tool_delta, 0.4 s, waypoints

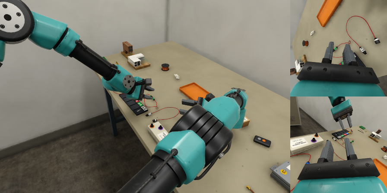R 141 507 610, -94 0 35, 31 -50 81, 34. L -1 502 710, 73 60 33, -23 67 -71, 29. Camera 600, -2 59 81, 100 4 0

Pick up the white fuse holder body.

R500500500 L500534499504497441500
